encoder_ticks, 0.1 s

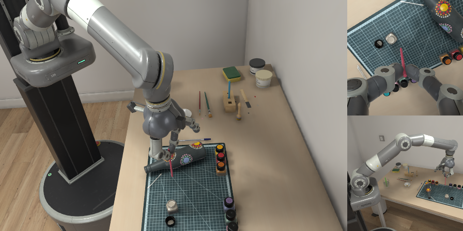R joints 3 53 3 58 -23 84 -130, 767 5 256, -2 7 -100, -24 97 7, 1, tips 0 -14 176, 30 106 170, 0 10 178, -30 106 171. Torso joints 794. Camera 1246 -362 893, -59 49 -65, 70 71 -9
2076,2648,2080,2705,1791,3006,574,1,0,-14,176,30,106,170,0,10,178,-30,106,171,794

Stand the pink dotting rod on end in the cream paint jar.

2097,2686,2077,2704,1816,2949,614,0,0,-11,175,30,105,171,0,2,176,-30,105,171,794
